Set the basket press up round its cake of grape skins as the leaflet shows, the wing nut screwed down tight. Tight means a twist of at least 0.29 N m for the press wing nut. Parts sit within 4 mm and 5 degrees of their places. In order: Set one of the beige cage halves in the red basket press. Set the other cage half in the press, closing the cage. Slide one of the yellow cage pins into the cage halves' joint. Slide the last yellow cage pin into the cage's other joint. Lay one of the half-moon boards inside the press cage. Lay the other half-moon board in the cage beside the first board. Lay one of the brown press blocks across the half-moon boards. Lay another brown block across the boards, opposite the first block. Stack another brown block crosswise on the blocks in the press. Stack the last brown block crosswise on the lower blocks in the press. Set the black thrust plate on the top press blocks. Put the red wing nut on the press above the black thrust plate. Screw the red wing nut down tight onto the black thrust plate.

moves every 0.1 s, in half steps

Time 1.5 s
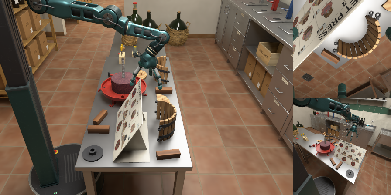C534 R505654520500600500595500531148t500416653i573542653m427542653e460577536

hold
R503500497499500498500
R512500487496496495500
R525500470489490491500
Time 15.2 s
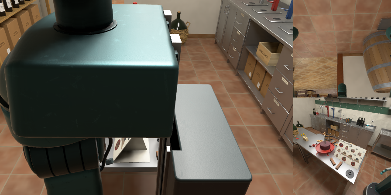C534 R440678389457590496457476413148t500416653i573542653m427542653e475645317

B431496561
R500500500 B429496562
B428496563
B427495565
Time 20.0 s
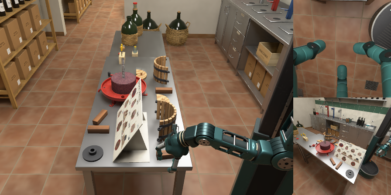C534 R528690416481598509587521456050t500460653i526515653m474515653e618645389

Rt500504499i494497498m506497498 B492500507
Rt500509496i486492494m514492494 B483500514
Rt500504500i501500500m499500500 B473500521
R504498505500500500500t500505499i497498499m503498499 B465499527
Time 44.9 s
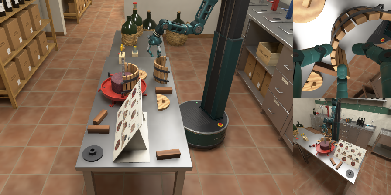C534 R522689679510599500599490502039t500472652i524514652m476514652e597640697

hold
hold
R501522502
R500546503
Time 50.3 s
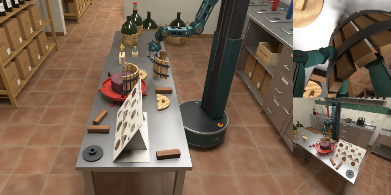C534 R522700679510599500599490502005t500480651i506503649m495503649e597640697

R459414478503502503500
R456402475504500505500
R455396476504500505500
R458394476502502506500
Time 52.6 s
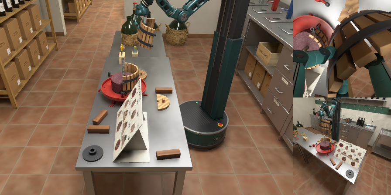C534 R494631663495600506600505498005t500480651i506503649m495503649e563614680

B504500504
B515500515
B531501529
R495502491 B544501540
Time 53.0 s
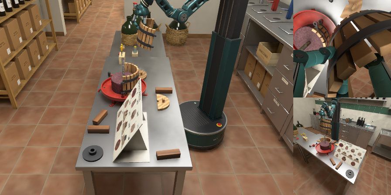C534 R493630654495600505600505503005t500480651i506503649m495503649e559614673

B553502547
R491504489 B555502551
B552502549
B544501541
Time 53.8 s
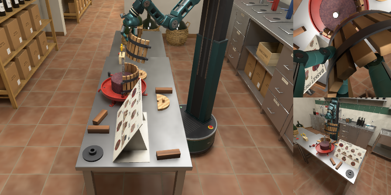C534 R478631608494600505597505522005t500480651i506503649m495503649e541614641

B535499466
R488504495 B547498453
B554497447
B556497447
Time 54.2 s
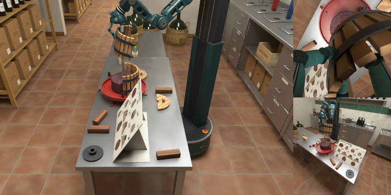C534 R453631616495600505599505510005t500480651i506503649m495503649e520614641

B550498453
B539498462
B524499476
R515488505 B510500491
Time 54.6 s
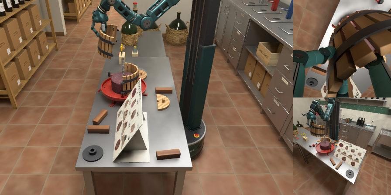C534 R430632624496600506600504499005t500480651i506503649m495503649e500613642

R513490497
hold
hold
hold
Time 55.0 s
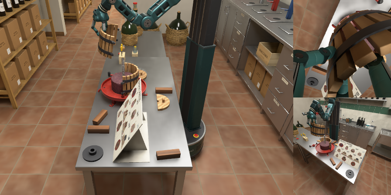C534 R431630624495600506600505498005t500480651i506503649m495503649e500614641

hold
hold
hold
hold
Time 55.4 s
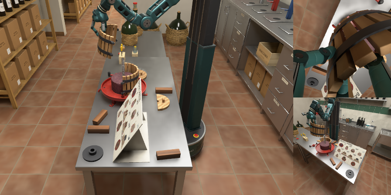C534 R430631624496600505600505498005t500480651i506503649m495503649e500614641

hold
R492528491500500494500
R481562482501498492500
R480588477499498490500
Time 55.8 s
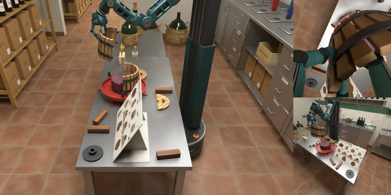C534 R429637622499600506600501499005t500480651i506503649m495503649e500613641

R486600475498498489500
R496608474498498489500
R503610476498496491500
R510610478493498492500
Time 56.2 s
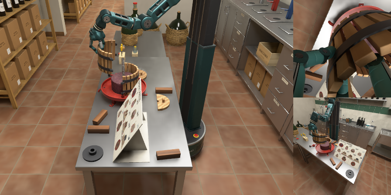C534 R427661617507600505600493501005t500480651i506503649m495503649e501614640

R513608481493500492500
R515596487493500492500
R515576492495500494500
R511542498496500495500
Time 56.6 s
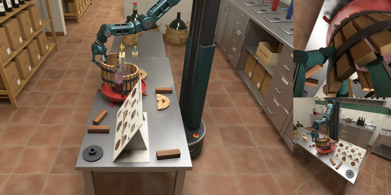C534 R430682614513599501599487502005t500480651i506503649m495503649e501614640

R506512500499500498500
hold
hold
R503520500
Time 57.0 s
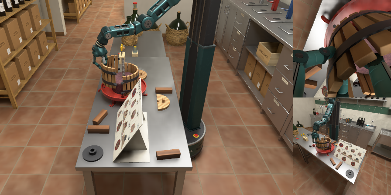C534 R431684614513599500599487502005t500480651i506503649m495503649e501614640

R507544499500498500500
R510552499500498503500
R507546499
R508536501
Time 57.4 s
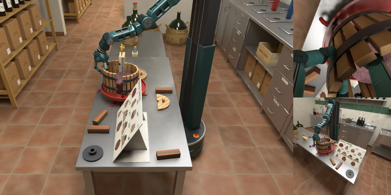C534 R432695614512599500599488502005t500480651i506503649m495503649e500613640

R508520501
R513510502
R517506501
R521500500
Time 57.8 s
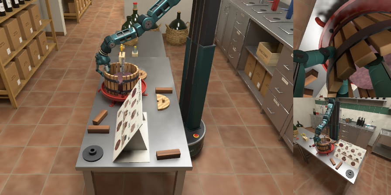C534 R435699614511599500599489502005t500480651i506503649m495503649e502615640

R527498500
R528498502
R525498502
R518498500500500497500
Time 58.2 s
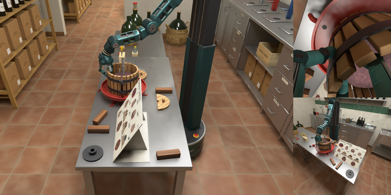C534 R439699614511599500599489502005t500480651i506503649m495503649e509623642

R510500499500500494500
hold
hold
hold
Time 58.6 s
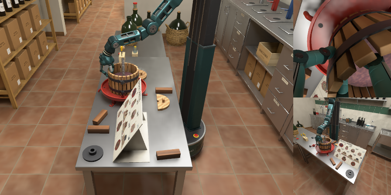C534 R441699614514599500599486502005t500480651i506503649m495503649e509623642

R500500500t500520490i479488483m521488483
Rt500510496i493496494m507496494
Rt500497500i511506501m489507501
Rt500493501i518510503m482510503
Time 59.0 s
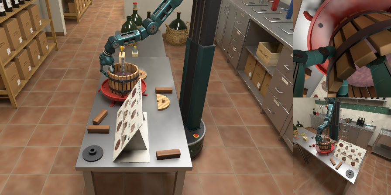C534 R442699614514599500599486502013t500478651i510506649m490506649e509622642

R500500500t500492502i519511504m480511504
Rt500494501i516509503m484509503
Rt500498500i511506501m489506501
hold
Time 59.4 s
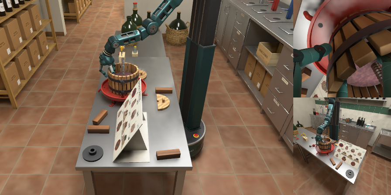C534 R442699614514599500599486502047t500472652i529517653m471517653e509622642

R500490500t500501500i503502500
R500472500i500500499m500500501
R500452500i496498500m504498500
R501438502i494497500m506496500
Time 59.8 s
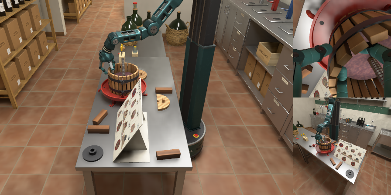C534 R441692614513599500599487502046t500472652i528516653m472516653e510624642

R501430502i495497500
R500424500
R500440500i498499500
R500470500
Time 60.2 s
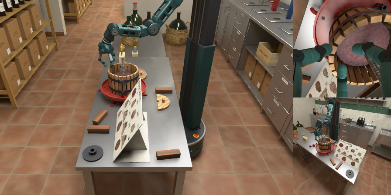C534 R442678614513599500599487502039t500473652i524514653m476514653e511625643

hold
Rm501500500
hold
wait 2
B500500494
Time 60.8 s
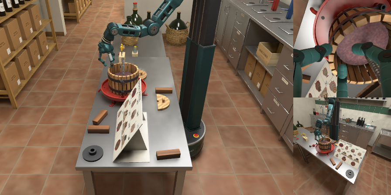C534 R442678614514599500599486502038t500472652i524514653m476514653e510624643

B500500482
B500500468
B500500456
R498500504 B500500446
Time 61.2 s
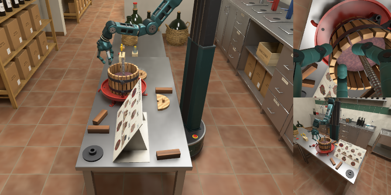C534 R437678626514599499599486494038t500472652i524514653m476514653e508624648

B500500437
R500500503 B500500430
B500500426
B500500424
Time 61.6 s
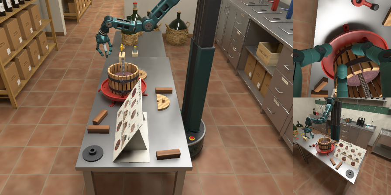C534 R430678656513599496596486474038t500472652i524514653m476514653e504624664

B500500423
B500500424
B500500430
B500500437
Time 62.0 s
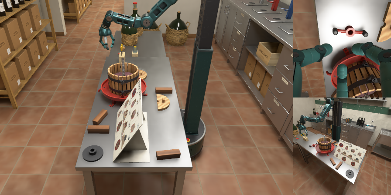C534 R430678690512599493587486454038t500472652i524514653m476514653e504624681

B501500444
B501500454
B500500466
R499500498 B500500479
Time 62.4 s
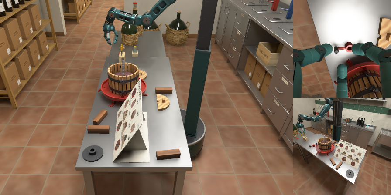C534 R433678710511599492581486442038t500472652i524514653m476514653e505624692

R500500497 B500500490
R499498496 B500500488
R499500496 B500500473
R501500502 B501500459
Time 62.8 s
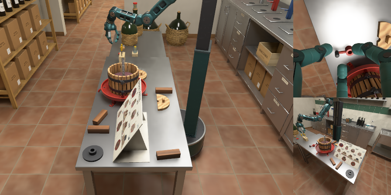C534 R435678718511599491577486438038t500472652i524514653m476514653e506624695

B501500457
R501500504500500500500 B501500467
hold
R498498494
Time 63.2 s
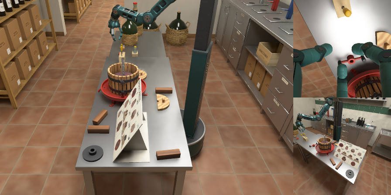C534 R440678733510599490570486430038t500472652i524514653m476514653e508624702

hold
hold
hold
R501502504
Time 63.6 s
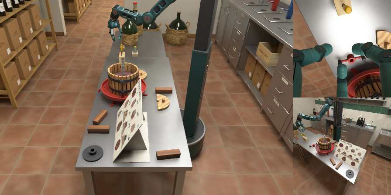C534 R439678731510599491571486431038t500472652i524514653m476514653e508624702

hold
hold
hold
R518518524505504506500t500501499i498499499m502499499
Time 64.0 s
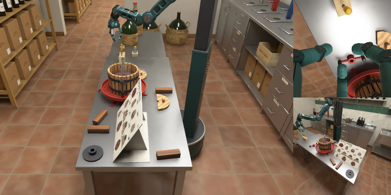C534 R439678732510599491571486431038t500472652i524514653m476514653e508624702

R536538551511508509500t500501500i499500500m501499500
R549546561513510512500
R546540558512510514500
R530524535508506509500
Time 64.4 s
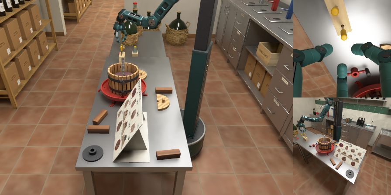C534 R447685742503600498567496426036t500473652i523513653m477513653e518631703

R509508511
hold
hold
hold
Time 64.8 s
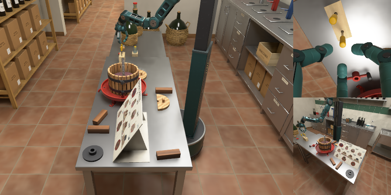C534 R449688745500600500566500425036t500473652i523513653m477513653e520632702

hold
R502522499502502499500
R502546496
R500552494
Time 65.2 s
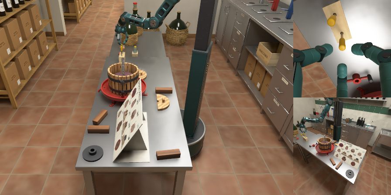C534 R449692744501600501565500424036t500473652i523513653m477513653e520632702

R497546497501500502500
R499538498
R503528500
R501514502
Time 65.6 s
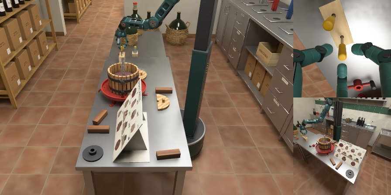C534 R449700744500600501565501424036t500473652i523513653m477513653e519632702

hold
hold
Rt500503500i497498500m503498500
Rt500505500i495497500m505497500
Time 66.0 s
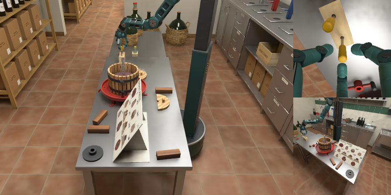C534 R449701744500600501565501424033t500475652i522512653m479512653e519632702

Rt500505500m505497500
Rt500505500i495497500m505497500
Rt500505500i495497500m505497500
Rt500505500i495497500m505497500
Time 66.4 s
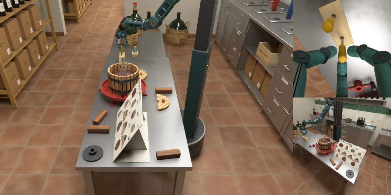C534 R449701744500600501565501424019t500482652i516509653m485509653e519632702

Rt500505500i495497500m505497500
Rt500505500i495497500m506497500
Rt500505500i495497499
Rt500504498i493496496m507496496
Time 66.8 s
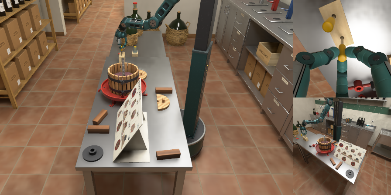C534 R449701744500600501565501424012t500486653i512507654m488507654e519632702

Rt500513493i483490489m518490488
Rt500518488i476486482m524486481
R500498500t500517490i478488485m522487484
R500486500t500516491
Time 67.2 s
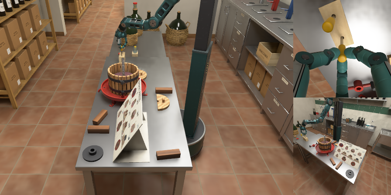C534 R449701744500600501565501424009t500487652i511506652m490506652e519632702

R500470500t500518490i476486483m524486483
R500458500t500519489i475485481m525486481
R500450500
R500442500
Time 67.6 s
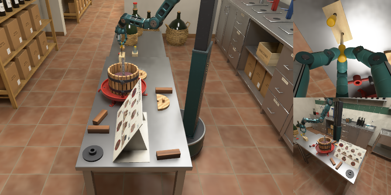C534 R449693744500600501565501424008t500487652i511506652m490506652e520633702

R500438500
R500438500
R500442500
R500464500
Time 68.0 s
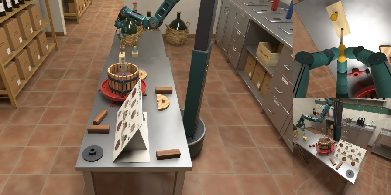C534 R449679744500600501565501424008t500487652i511506652m490506652e520632702

hold
R500498500
hold
R499498496
R501490467500494497500
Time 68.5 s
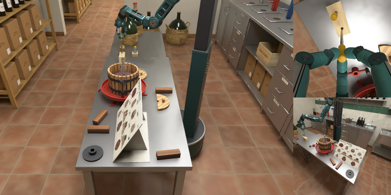C534 R449678744500600501565501424008t500487652i511506652m490506652e519632702

R501480435502488496500
R504472408500484494500
R507468393500480494500
R509464389499478496500
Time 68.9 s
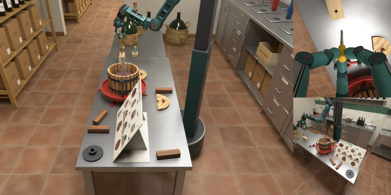C534 R450672726503600502574499432008t500487652i511506652m490506652e521635694

R509464389499478496500
R510464390499478496500
R513464390497478497500
R516462390497478497500
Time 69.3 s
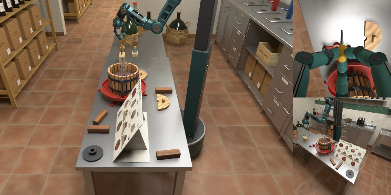C534 R452665702504600503584498445008t500487652i511506652m490506652e523637686

R517462389497478497500
R517462389497478500500
R518460391497478500500
R520460392497476500500
